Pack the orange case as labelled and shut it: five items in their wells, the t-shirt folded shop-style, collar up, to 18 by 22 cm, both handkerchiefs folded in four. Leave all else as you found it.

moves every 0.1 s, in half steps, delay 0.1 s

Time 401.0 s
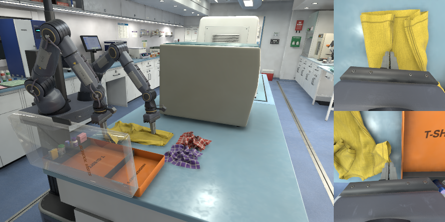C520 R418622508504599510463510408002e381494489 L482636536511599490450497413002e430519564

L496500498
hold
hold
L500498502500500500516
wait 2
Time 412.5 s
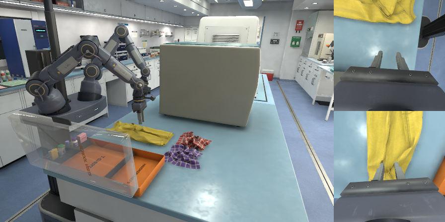C520 R467620535510599495481497402029e406512514 L454612603486593465408500538039e420494641

R545522427497486492500
R540526440496488494500
R535528452496490494500
R526526472498494496500
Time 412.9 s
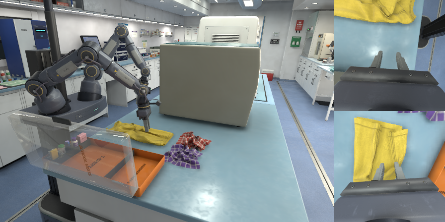C520 R477626521515599494491495401029e409519508 L454612603486593465408500538039e420494641

R515524485
R504516494
hold
hold
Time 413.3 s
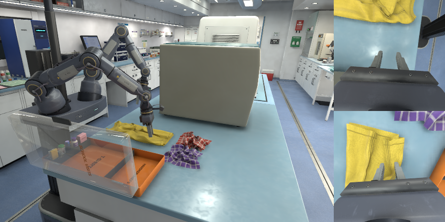C520 R480630518516598493492495400029e411523507 L454612603486593465408500538039e420494641

hold
R498498500
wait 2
R498496500
hold
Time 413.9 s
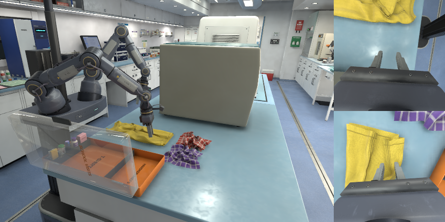C520 R480630518516598493492495400029e411523507 L454612603486593465408500538039e420494641

hold
hold
R498504498
R500512498
R504518498
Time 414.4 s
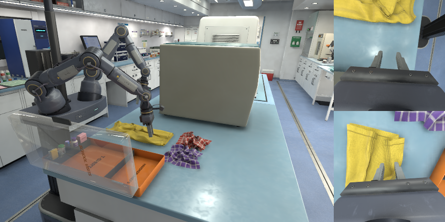C520 R480631518516598493492495400029e411524507 L454612603486593465408500538039e420494641

R504522500
R504524500
R504522500
R504516498
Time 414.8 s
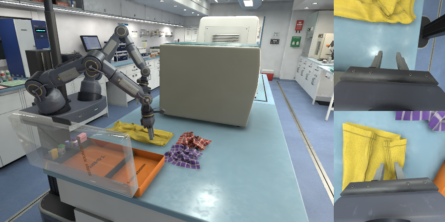C520 R481636518516599493492495400029e413528508 L454612603486593465408500538039e420494641

R502510500
hold
R498500500
R498498498500500500492
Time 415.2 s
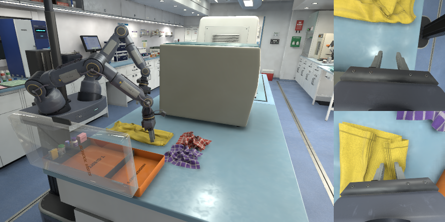C520 R482638518516598493492494400029e414530508 L454612603486593465408500538039e420494641

R498498498500500500493
R498498500500500498492
hold
hold
hold
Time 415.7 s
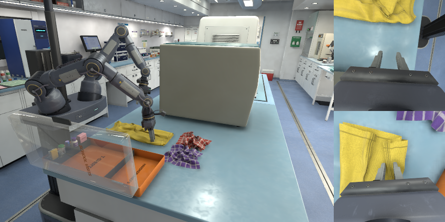C520 R482638518517598493492494400022e414530508 L454612603486593465408500538039e420494641

R498500500500500500493
hold
hold
hold
R496498500502500500495
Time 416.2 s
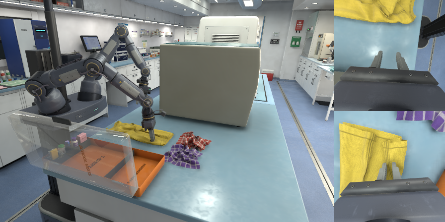C520 R482638518517598493492494400015e414530508 L454612603486593465408500538039e420494641

hold
R498498498500500500500
hold
R498498498500500500497
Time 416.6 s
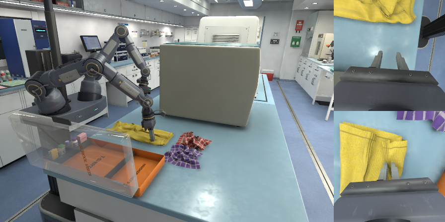C520 R482638518516598493492495400010e414530508 L454612603486593465408500538039e420494641

hold
hold
R498500500
R498500500500500500495
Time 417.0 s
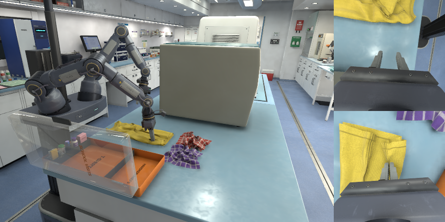C520 R482638518516598494492495400003e414530508 L454612603486593465408500538039e420494641

hold
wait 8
R498492500500502498500
R500484500502506498500
R504476500502510500500
